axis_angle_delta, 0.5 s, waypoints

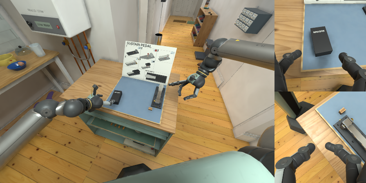R 462 -366 149, -22 52 -82, 90 44 3, 19, tips 0 -19 145, 23 102 129, 0 18 147, -23 102 129. L 560 100 116, 63 -46 -63, -60 -80 -2, 77, tips 0 48 145, 23 -97 134, 0 -46 147, -23 -97 134. Head -11 48. Camera 132 -13 629, 65 -13 -75, -20 -98 0

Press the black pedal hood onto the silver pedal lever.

right position: -3.7 -6.3 -0.2; rotation: 0.72 0.19 -0.67 38.0; gripper: 1.9; thumb: 0.0 0.0 0.0; index: 0.0 0.0 0.0; middle: 0.0 0.1 0.0; ring: 0.0 0.0 0.1
left position: 3.5 -4.5 -4.5; rotation: 0.03 0.08 1.00 13.6; gripper: 7.6; thumb: 0.0 -0.1 0.0; index: 0.0 -0.4 -0.3; middle: 0.0 0.0 0.0; ring: 0.0 -0.4 -0.3
head: 0.6 0.0
